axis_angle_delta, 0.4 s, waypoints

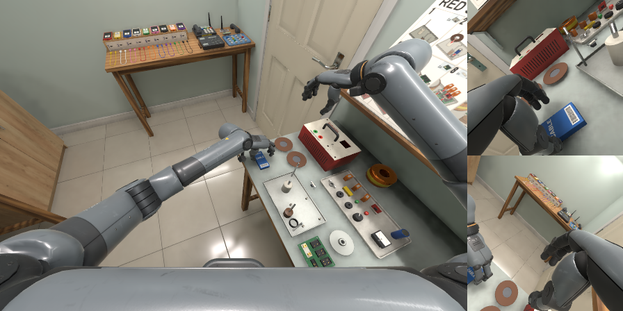R 588 -265 1111, 11 6 -99, 86 50 13, 57, tips 17 10 123, 27 84 125, 6 84 125, -16 83 121. L 575 -127 837, 6 -17 -98, -32 93 -19, 60, tips 17 -9 124, 27 -85 125, 6 -85 125, -13 -40 67. Base. Head 0 54. Camera 123 -1 1468, 58 0 -81, 0 -100 0

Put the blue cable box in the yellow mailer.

right position: 0.0 0.1 0.0; gripper: 5.7; thumb: 0.0 0.0 0.0; index: 0.0 0.0 0.0; middle: 0.0 0.0 0.0; ring: 0.0 0.0 0.0
left position: -0.4 0.1 -2.3; rotation: 0.93 0.32 0.19 10.2; gripper: 6.0; thumb: 0.0 -0.1 0.0; index: 0.0 0.0 0.0; middle: 0.0 0.1 0.0; ring: 0.0 0.0 0.0
base: 0.0 0.0 0.0
